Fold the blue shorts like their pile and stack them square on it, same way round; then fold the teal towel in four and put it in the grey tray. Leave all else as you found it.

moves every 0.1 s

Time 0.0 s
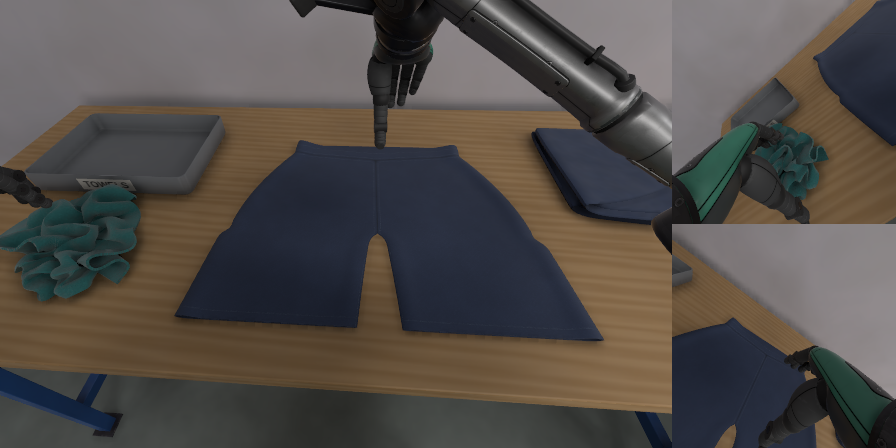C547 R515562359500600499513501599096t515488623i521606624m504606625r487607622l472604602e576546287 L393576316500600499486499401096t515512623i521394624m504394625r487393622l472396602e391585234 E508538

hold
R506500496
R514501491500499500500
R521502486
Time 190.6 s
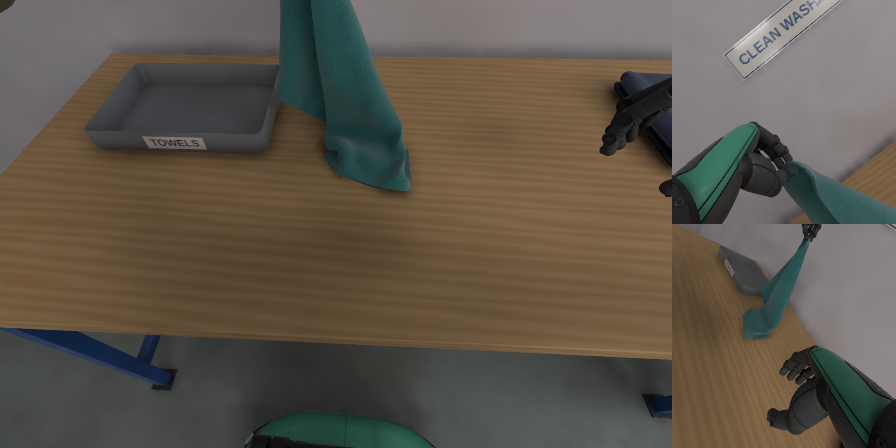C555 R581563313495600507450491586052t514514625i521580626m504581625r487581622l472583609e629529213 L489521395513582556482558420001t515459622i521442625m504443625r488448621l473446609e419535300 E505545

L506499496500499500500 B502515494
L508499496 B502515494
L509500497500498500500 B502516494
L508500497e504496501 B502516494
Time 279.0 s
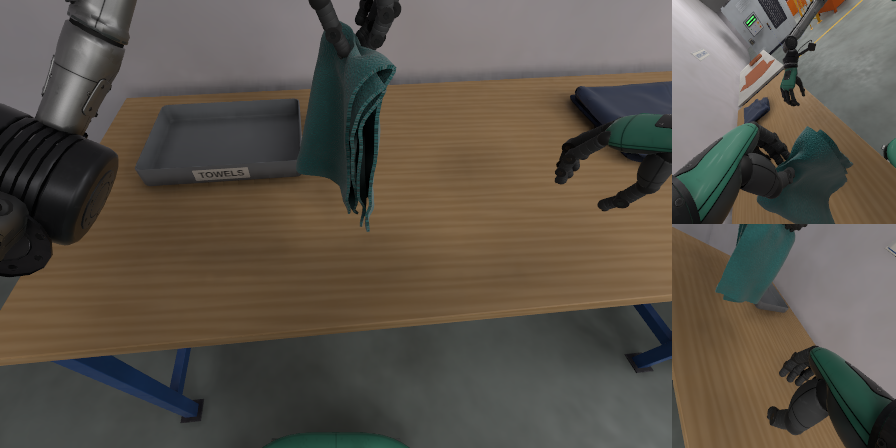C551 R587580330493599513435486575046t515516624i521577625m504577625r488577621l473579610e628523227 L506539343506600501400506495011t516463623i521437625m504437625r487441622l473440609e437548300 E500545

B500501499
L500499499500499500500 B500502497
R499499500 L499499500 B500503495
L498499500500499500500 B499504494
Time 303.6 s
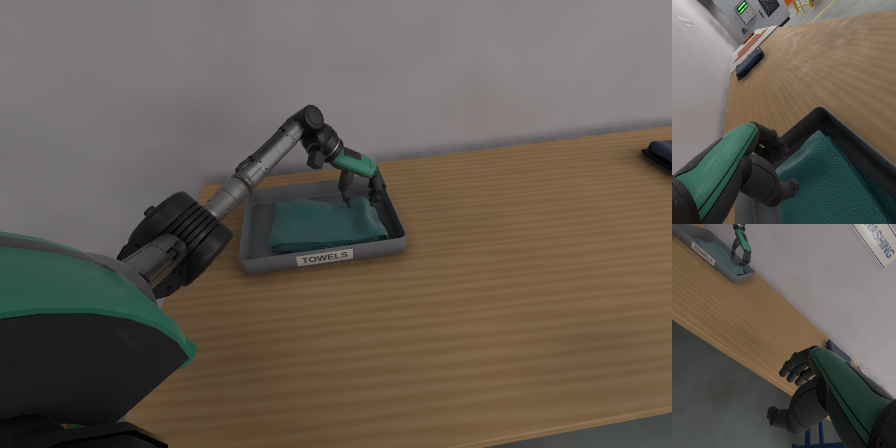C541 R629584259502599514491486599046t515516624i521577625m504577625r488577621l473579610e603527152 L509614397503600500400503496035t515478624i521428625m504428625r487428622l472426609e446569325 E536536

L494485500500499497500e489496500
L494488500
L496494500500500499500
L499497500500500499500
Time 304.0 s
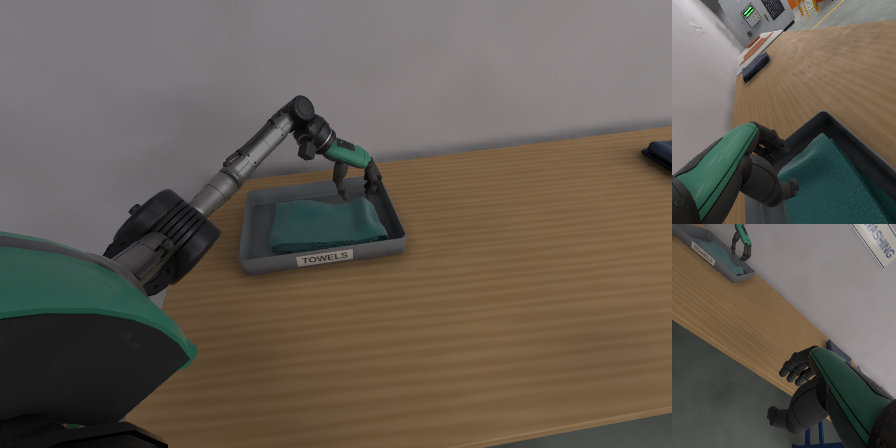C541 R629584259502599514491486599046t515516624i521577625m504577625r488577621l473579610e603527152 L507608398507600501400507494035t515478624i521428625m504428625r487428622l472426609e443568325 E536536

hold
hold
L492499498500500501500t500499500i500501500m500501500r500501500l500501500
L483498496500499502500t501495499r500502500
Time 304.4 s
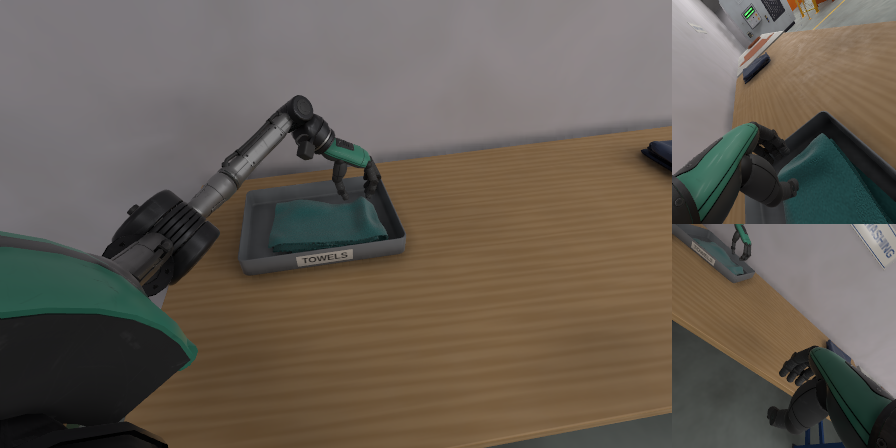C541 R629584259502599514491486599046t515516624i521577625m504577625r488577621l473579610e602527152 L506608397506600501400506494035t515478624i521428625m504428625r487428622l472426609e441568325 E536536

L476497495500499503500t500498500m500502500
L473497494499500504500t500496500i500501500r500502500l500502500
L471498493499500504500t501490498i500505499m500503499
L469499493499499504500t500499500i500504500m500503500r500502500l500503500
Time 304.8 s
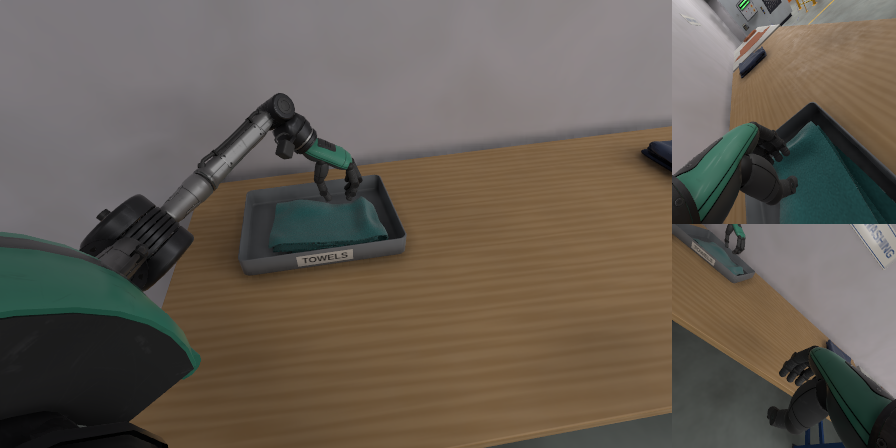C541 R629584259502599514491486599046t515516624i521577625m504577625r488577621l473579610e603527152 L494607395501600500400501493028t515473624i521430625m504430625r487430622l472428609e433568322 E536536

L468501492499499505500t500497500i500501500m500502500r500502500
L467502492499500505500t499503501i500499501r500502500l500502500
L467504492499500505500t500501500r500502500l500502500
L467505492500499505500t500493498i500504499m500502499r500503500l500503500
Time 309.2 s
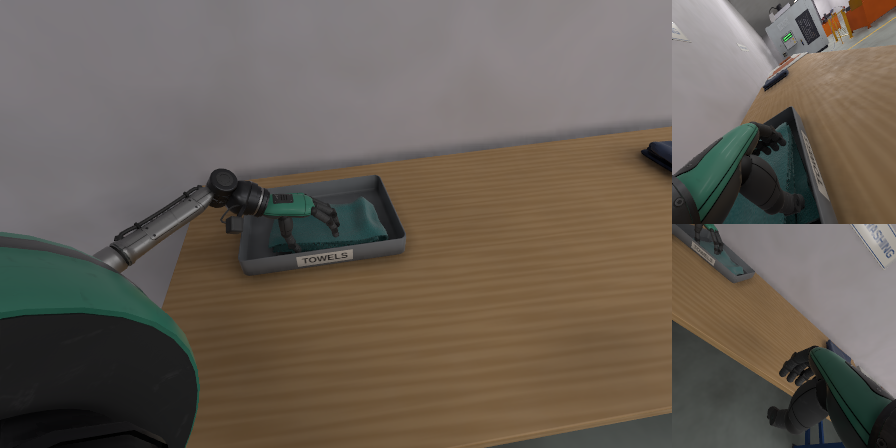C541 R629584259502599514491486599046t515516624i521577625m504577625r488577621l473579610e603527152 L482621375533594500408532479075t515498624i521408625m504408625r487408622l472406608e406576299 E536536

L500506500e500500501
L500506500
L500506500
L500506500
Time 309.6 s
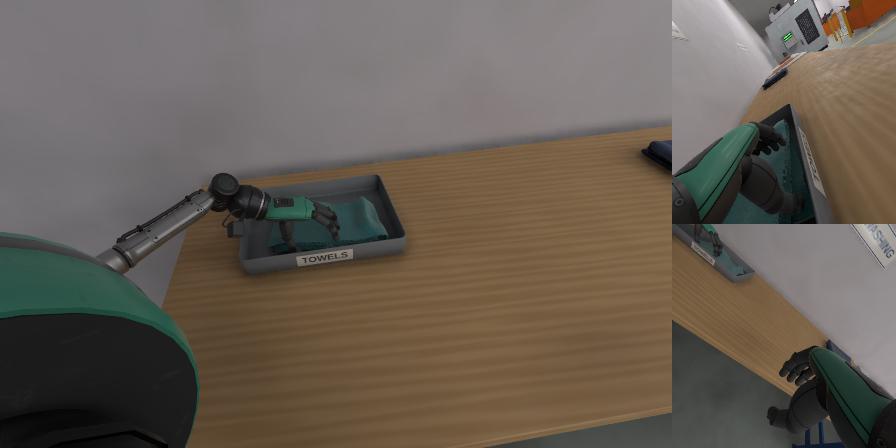C541 R629584259502599514491486599046t515516624i521577625m504577625r488577621l473579610e603527152 L482623375533594500408533479075t515498624i521408625m504408625r487408622l472406608e406576299 E536536

L500505500
hold
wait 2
L500501500t501500500
L499500500
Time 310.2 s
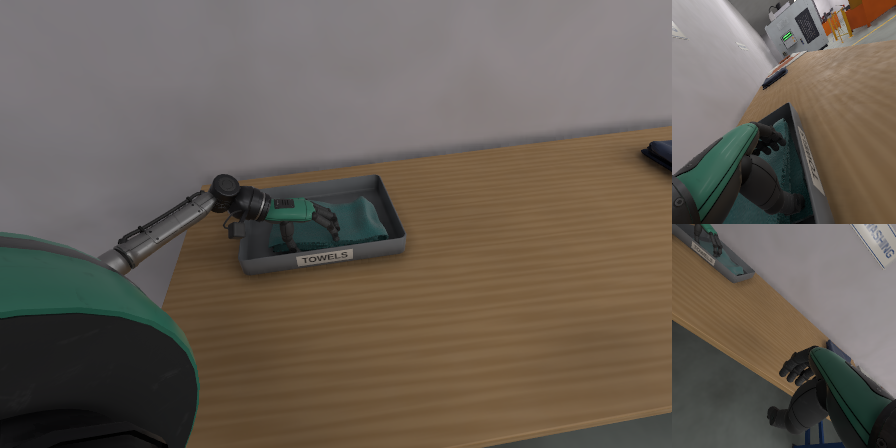C541 R629584259502599514491486599046t515516624i521577625m504577625r488577621l473579610e603527152 L482624375533594500408532479074t515498624i521408625m504408625r487408622l472406608e407576299 E536536

L498500500
L496501500
L495501500t500502500
L494501499
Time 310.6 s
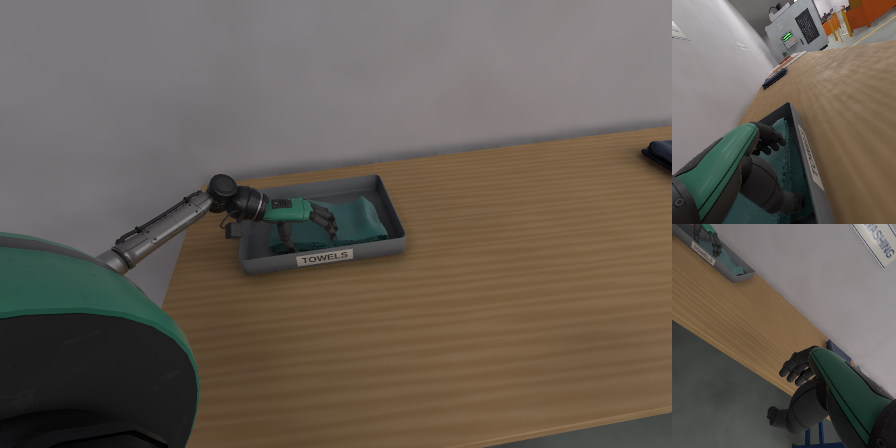C541 R629584259502599514491486599046t515516624i521577625m504577625r488577621l473579610e603527152 L481624375533594500408532479073t516497624i521408625m504408625r487408622l472406608e406576299 E536536

L493501499
L493500500
L493500500t499504500
L492501500
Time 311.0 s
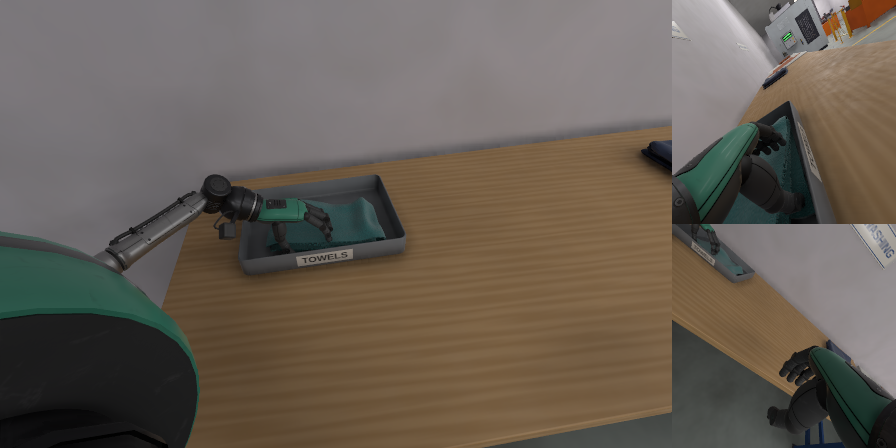C541 R629584259502599514491486599046t515516624i521577625m504577625r488577621l473579610e603527152 L478624375533594500408532479074t515497624i521408625m504408625r487408622l472406608e405576298 E536536

L493501500
L493501500t499504500
L494501500
L495501500
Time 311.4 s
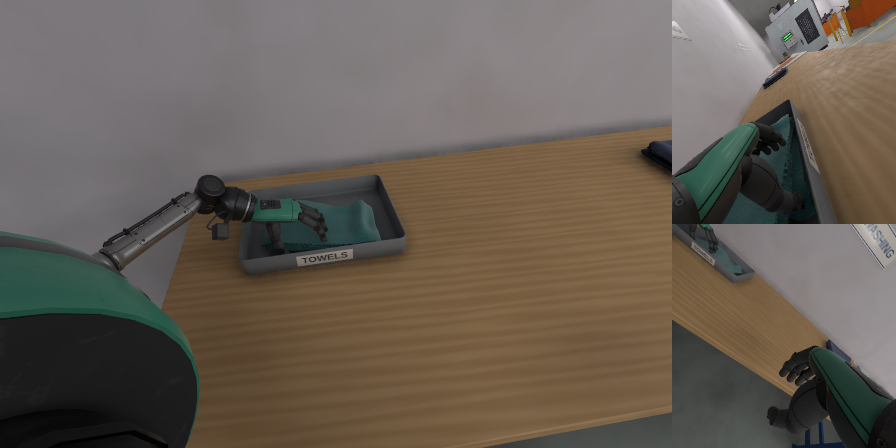C541 R629584259502599514491486599046t515516624i521577625m504577625r488577621l473579610e602527152 L475624375533594500408533479074t515498625i521408625m504408625r487408622l472406608e404576297 E536536

hold
hold
hold
L500495501500501503500t500499499i500502500m500502500r500502500l500502501
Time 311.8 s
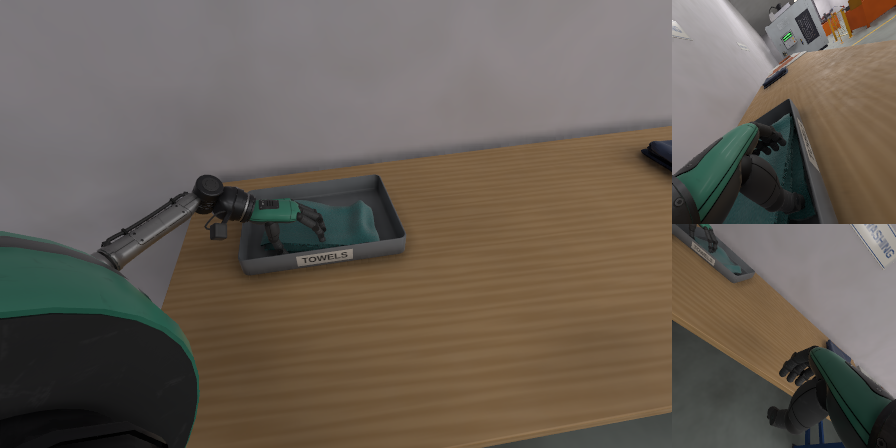C541 R629584259502599514491486599046t515516624i521577625m504577625r488577621l473579610e602527152 L474623374533595500408532479074t515498625i521408625m504408625r487408622l472407608e404576297 E536536

L499488501499502505500t500498500i500503500m500501500r500506500l500506502
L499482502499503506500t501500500m500502500r500502500l500502501
L500481502499503507500t500496500i500506500m500505500r500505500l500504501
L500483502499503507500
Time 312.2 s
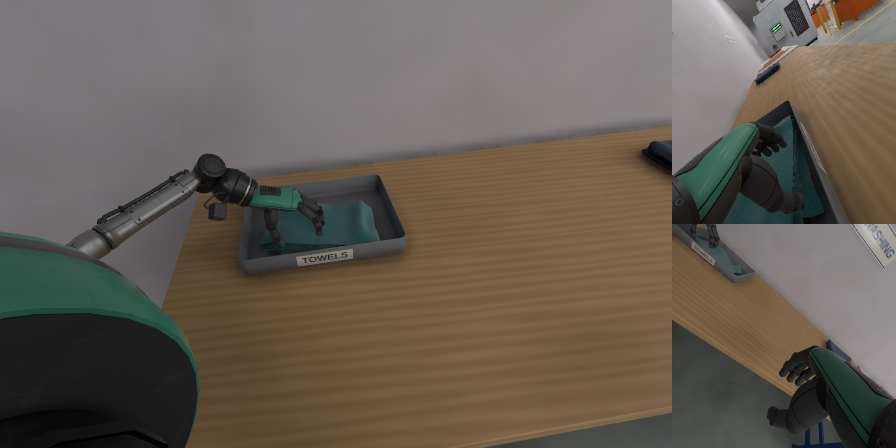C541 R629584259502599514491486599046t515516624i521577625m504577625r488577621l473579610e603527152 L474617375523597497404522482068t515496625i521414625m504412625r487413622l472411609e403570301 E536536

L499488502499503507500t500494500i500506500m500505500r500505500l500505500
L498493503499503507500m500505500r500504500
L496497503500503508500t500496500i500505500m500505500r500505500l500504500e502488510
L494500504500503508500t500497500m500505500r500504500l500503500e502489509
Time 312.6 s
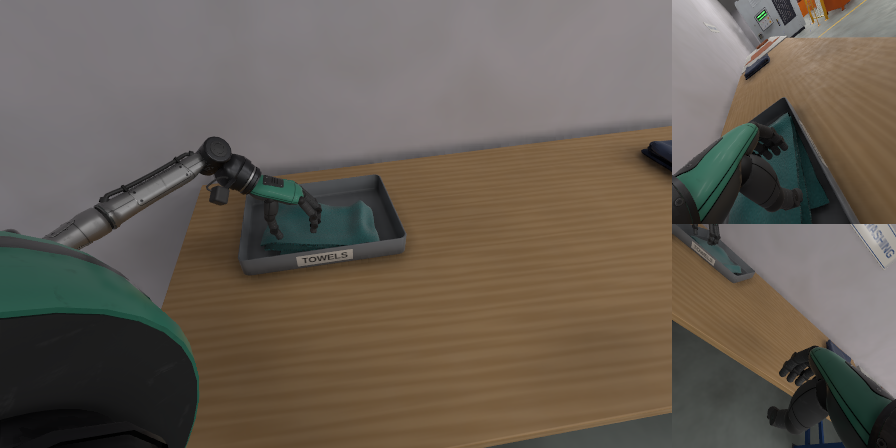C541 R629584259502599514491486599046t515516624i521577625m504577625r488577621l473579610e603527152 L472614376511599495401511487057t515491625i521419625m504418625r487418622l472416609e404565305 E536536

L492500505500503508500t500496500i500505500m500505500r500505500l500505500
L490501505500503508500t500496500m500505500r500504500
L488501506500503508500t500496500i500505500m500505500r500505500l500504500
L487501506500504508500t500496500m500504500r500504500l500503500
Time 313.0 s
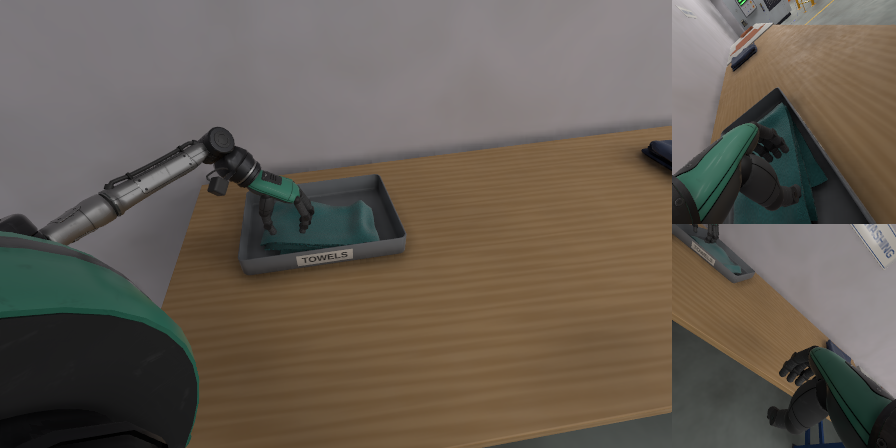C541 R629584259502599514491486599046t515516624i521577625m504577625r488577621l473579610e603527152 L467615378499600495400499492047t515486625i521424625m504424625r487424622l472422609e405562308 E536536

L487501506500504508500t500496500i500505500m500505500r500505500l500505500
L487502506500503509500t500495500i500504500r500504500
L486502506500503509500t500495500i500505500m500505500r500505500l500505500
L485502506501503508500t500495500i500504500m500504500l500504500
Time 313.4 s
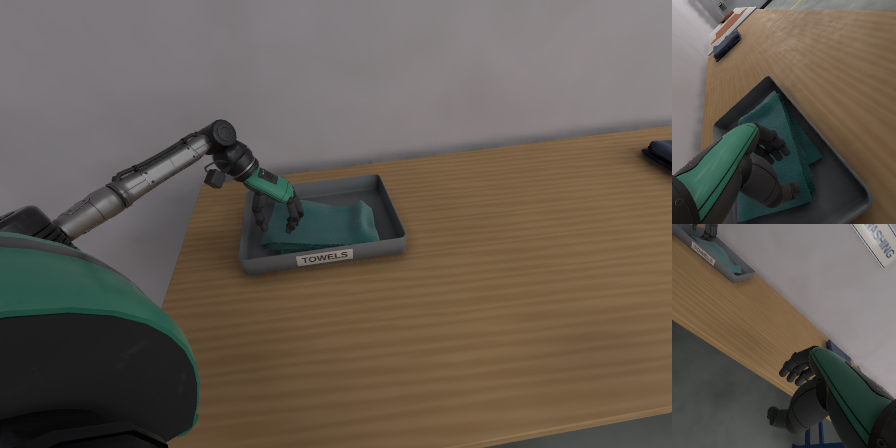C541 R629584259502599514491486599046t515516624i521577625m504577625r488577621l473579610e602527152 L461616381487599496401486497036t515481625i521430625m504429626r487429622l472427609e408561311 E536536

L486502506501503508500t500495500i500505500m500505500r500505500l500505500
L487502506500503509500t500495500m500504500
L488502506500504509500t500495500i500505500m500505500r500505500l500505500
L489502505500504508500t500494500
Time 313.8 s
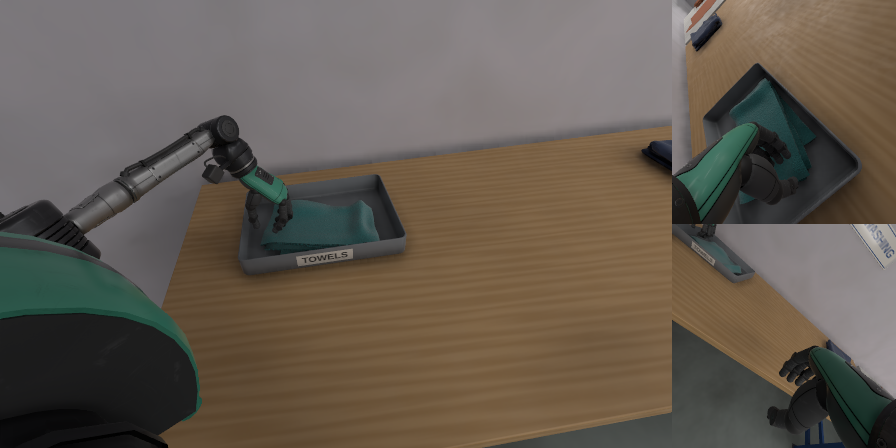C541 R629584259502599514491486599046t515516624i521577625m504577625r488577621l473579610e603527152 L455617384474597497403474502025t515475625i521435625m504435626r487434622l472432609e411561313 E536536

L490501504500503508500t500494500i500505500m500505500r500505500l500505500
L492501504500503508500t500494500
L494501503500503508500i500501500m500501500
L497501501500502505500t500493498i500504499m500502499
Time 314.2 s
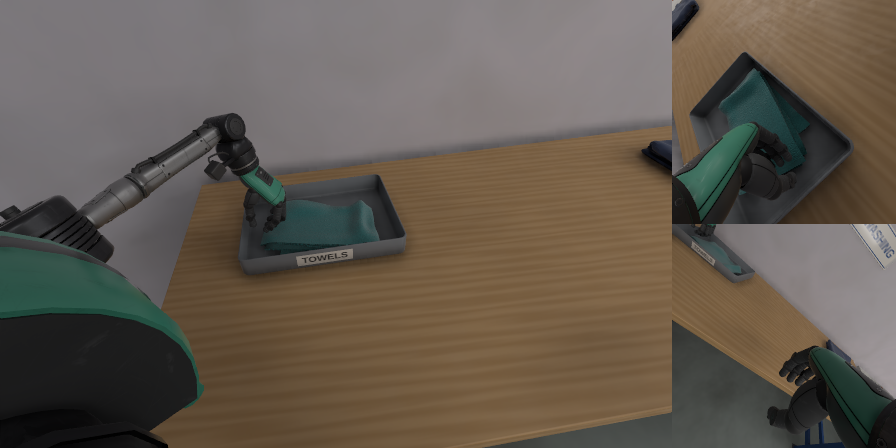C541 R629584259502599514491486599046t515516624i521577625m504577625r488577621l473579610e603527152 L451617386463593498407463506015t515469625i521439625m504439626r487438622l472436609e414562315 E536536

L499500500t500498500i500501500m500501500
hold
hold
L500502500
L500504500
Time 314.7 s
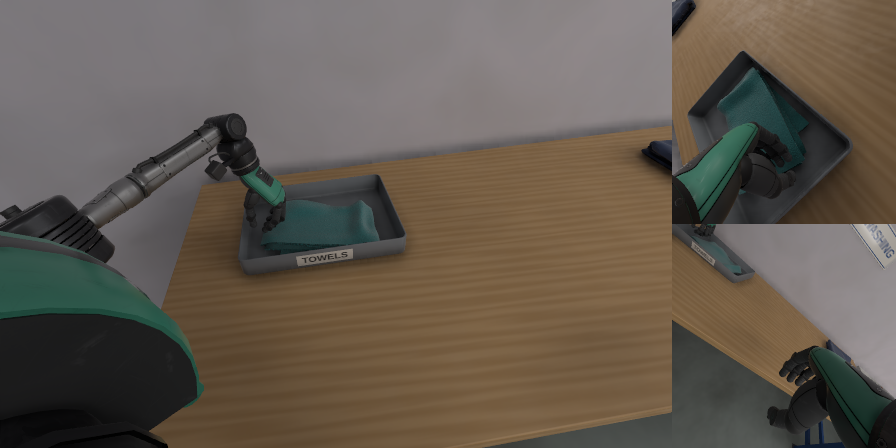C541 R629584259502599514491486599046t515516624i521577625m504577625r488577621l473579610e603527152 L451618386463593499407463507012t515467625i521440625m504440626r487438622l472436609e414562316 E536536

L501507500
L501508500
L500508499
L500508499
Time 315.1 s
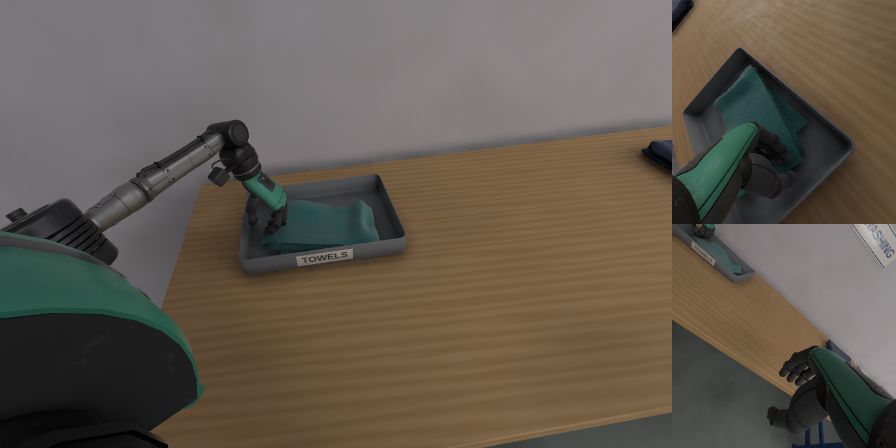C541 R629584259502599514491486599046t515516624i521577625m504577625r488577621l473579610e603527152 L451621385463593499407463507012t515467625i521440625m504440626r487438622l472436609e414563315 E536536

L500507500
L500506500
hold
hold
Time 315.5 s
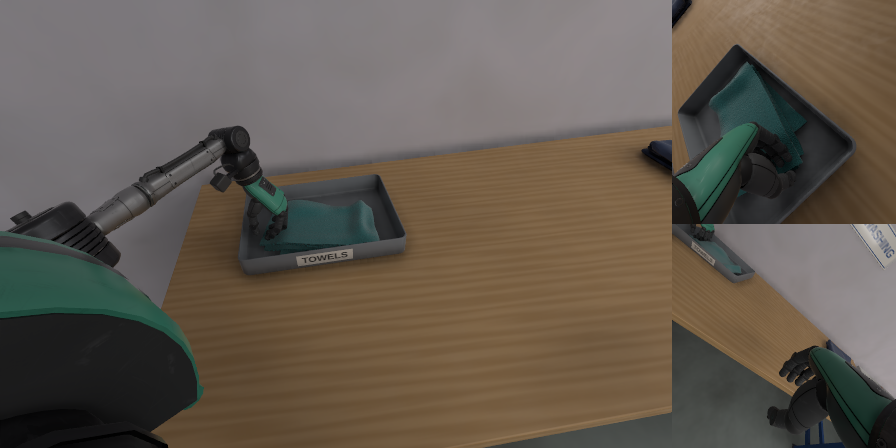C541 R629584259502599514491486599046t515516624i521577625m504577625r488577621l473579610e603527152 L451624385463593499407463507012t515467625i521440625m504440626r487438622l472436609e415564315 E536536

hold
L500501500
L500502499
L500502498m500499500
L501500497500499500500
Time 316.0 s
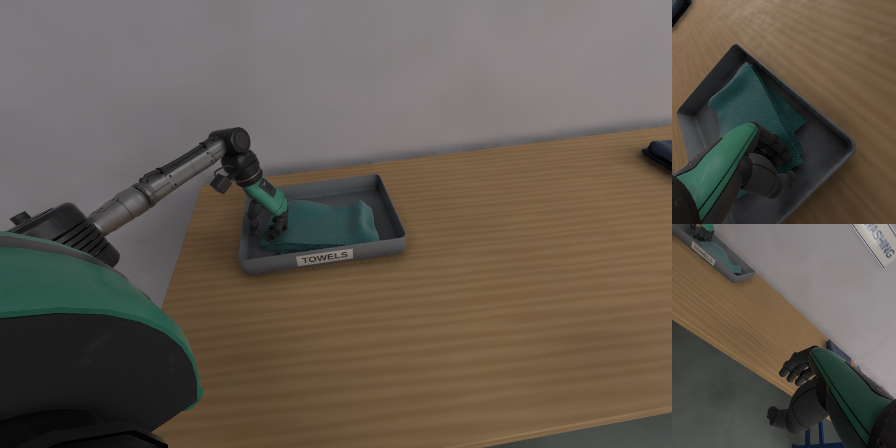C541 R629584259502599514491486599046t515516624i521577625m504577625r488577621l473579610e603527152 L451624385463593499407463507012t515467625i521440625m504440625r487439622l472436609e414564315 E536536

L502500495500498500500m500499500
L502500494500497500500i500499500
L501500494500497500500
L502500494500497500500
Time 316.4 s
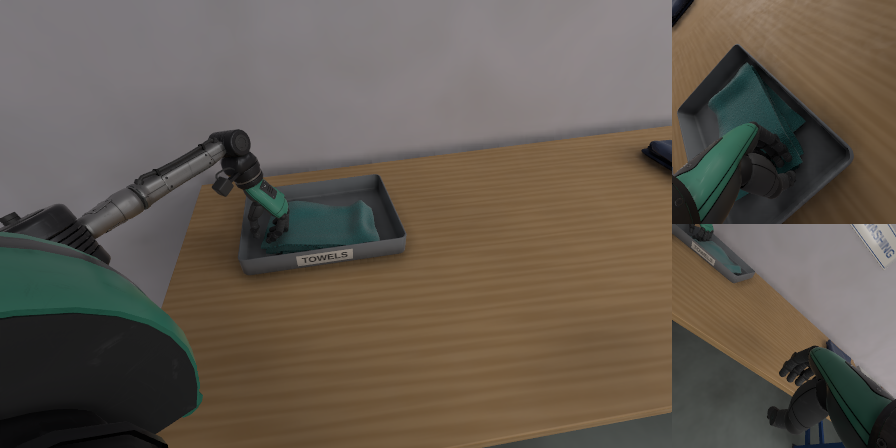C541 R629584259502599514491486599046t515516624i521577625m504577625r488577621l473579610e603527152 L452624383463593497407463503012t515467625i521440625m504440625r487439622l472436609e412563314 E536536

L503501493500496500500m500499500
L503500493500496500500
L503500494500497500500
L503500494500497500500
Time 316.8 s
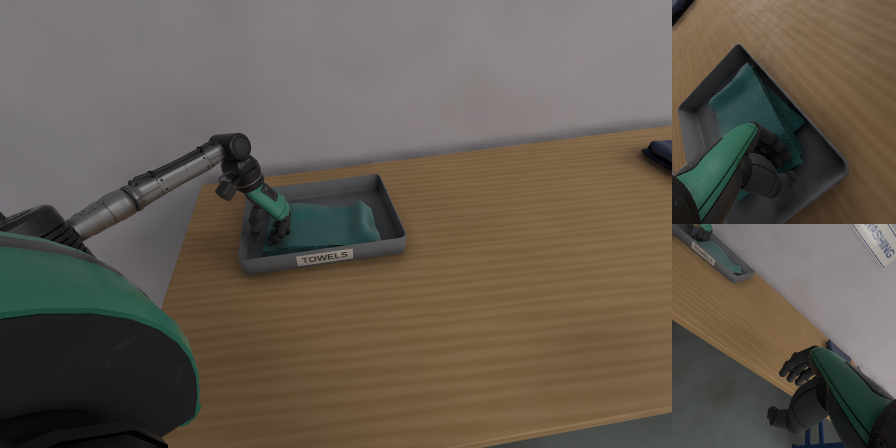C541 R629584259502599514491486599046t515516624i521577625m504577625r488577621l473579610e603527152 L453624380463593496407463498012t515467625i521440625m504440625r487439622l472436609e410562312 E536536

L503500494500497500500
L503500494500497500500i500499501
L503500495500497500500m500498501
L503500495499497500500
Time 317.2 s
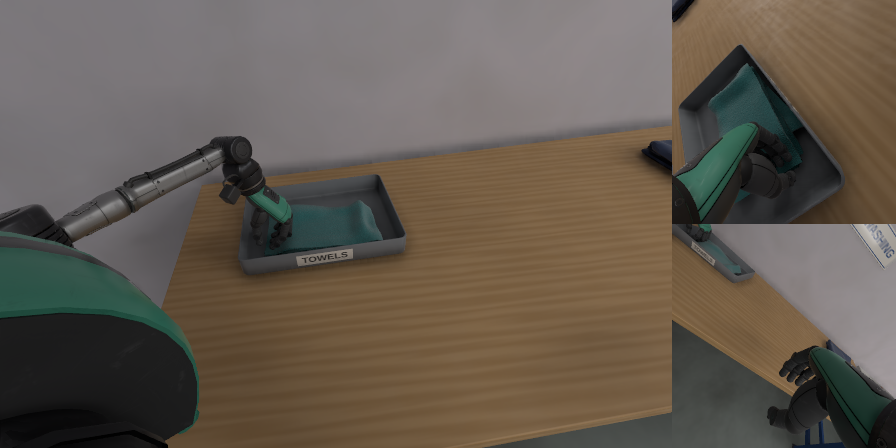C541 R629584259502599514491486599046t515516624i521577625m504577625r488577621l473579610e603527152 L455624377463593494407463493013t515467625i521439626m504439625r487439622l472436609e408561311 E536536

L503500496500497500500
L503500497500498500500m500499501
hold
hold
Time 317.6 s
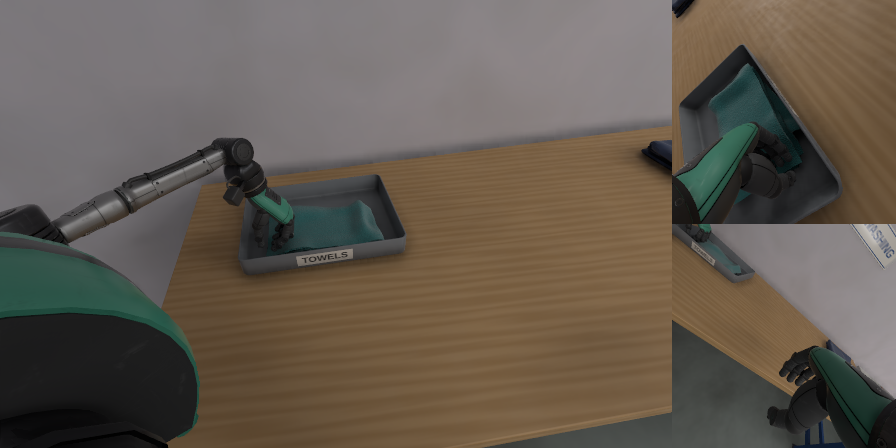C541 R629584259502599514491486599046t515516624i521577625m504577625r488577621l473579610e603527152 L456624376463593492408463491013t515467625i521440625m504439626r487439622l472436609e407560311 E536536

Li500500499
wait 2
L499500502500501500500m500499500
L498500504500502500500
L497500505500503500500
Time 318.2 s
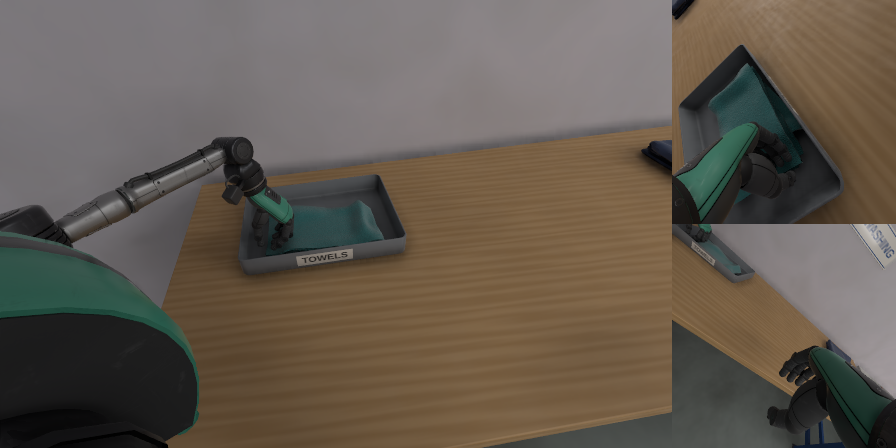C541 R629584259502599514491486599046t515516624i521577625m504577625r488577621l473579610e603527152 L456624377463593493408463492013t515467625i521439625m504439625r487439622l472436609e408561311 E536536

L497500506500503500500
L497501507500504500500
L496501508500504500500
L496500508500504500500
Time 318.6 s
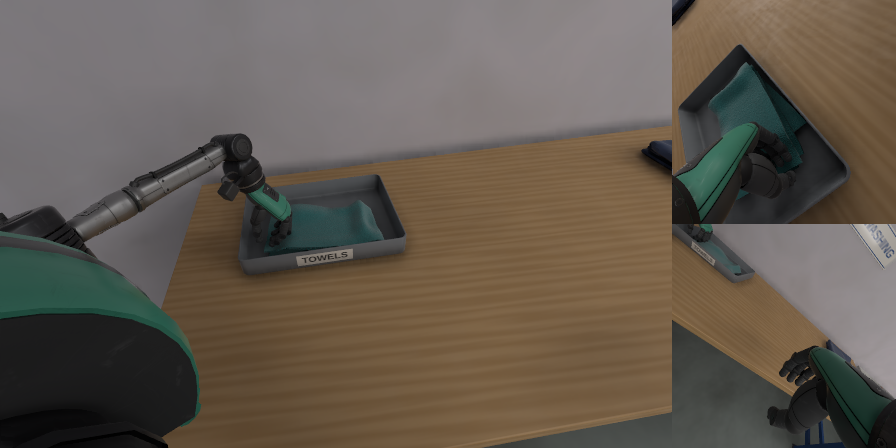C541 R629584259502599514491486599046t515516624i521577625m504577625r488577621l473579610e603527152 L454624380463593495407463498013t515467625i521439625m504439625r487439622l472436609e410562312 E536536

L497500507500504500500
L496500507500504501500
L496500507500504501500
L497500506500503500500
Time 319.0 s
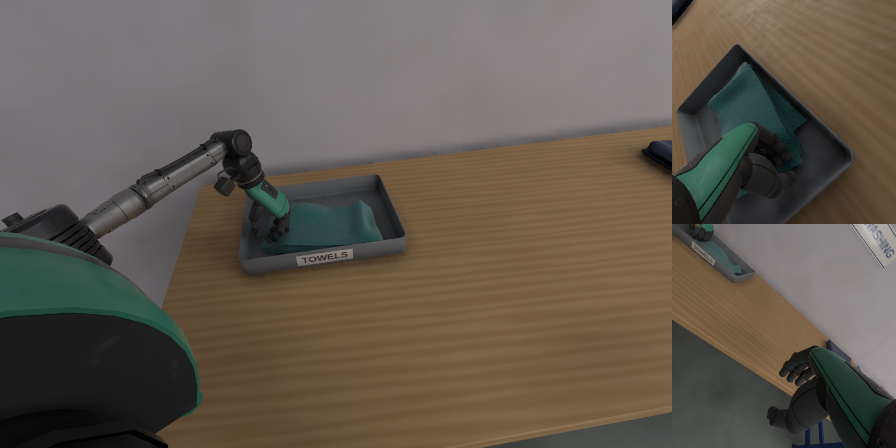C541 R629584259502599514491486599046t515516624i521577625m504577625r488577621l473579610e603527152 L453624383463593497407463503013t515467625i521439625m504439625r487439622l472436609e413564314 E536536

L498500505500503500500
L499495503500503499500
L500489500500504498500m499500500
L501485499499505498500
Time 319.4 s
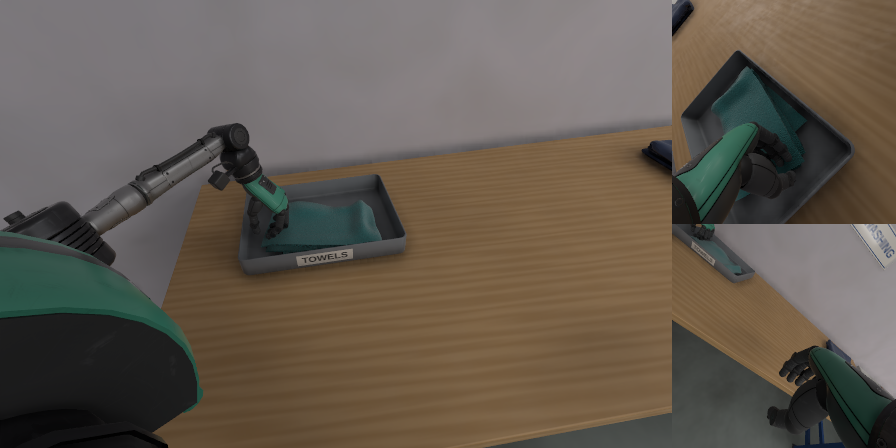C541 R629584259502599514491486599046t515516624i521577625m504577625r488577621l473579610e603527152 L452621384465594499407465509013t515467625i521439625m504439625r487439622l472436609e414563315 E536536

L502484498499506498500m500501500
L504483497499507497500
L506484496499507496500
L508486496499507496500
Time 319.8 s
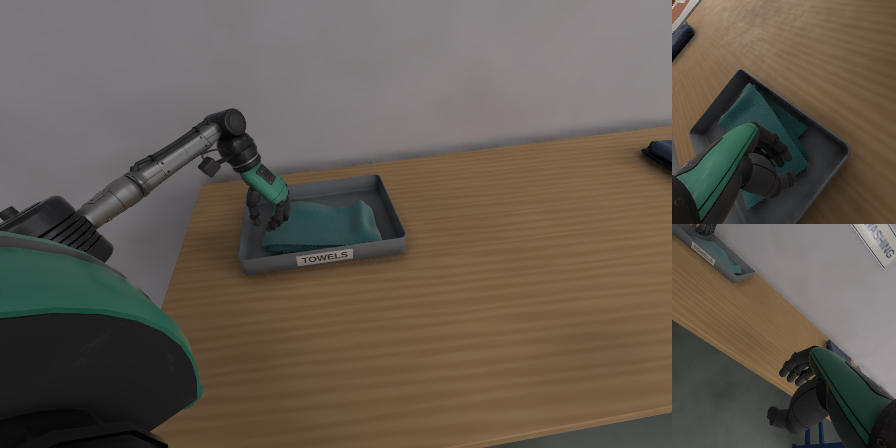C541 R629584259502599514491486599046t515516624i521577625m504577625r488577621l473579610e603527152 L454615383468595501407469517013t515467625i521439625m504440625r487439622l472436609e413562315 E536536

L510489495498507496500
L511491494498507497500
L511493494499506497500
L511495494499505497500
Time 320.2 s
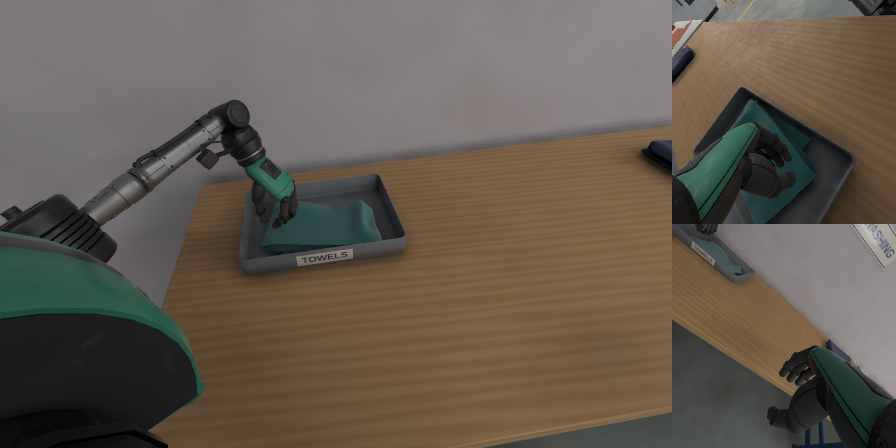C541 R629584259502599514491486599046t515516624i521577625m504577625r488577621l473579610e602527152 L459611381474597503408474528013t515467625i521439625m504440625r487439622l472436609e414562316 E536536

L509497494499505498500
L505499497
L502500499
hold
hold
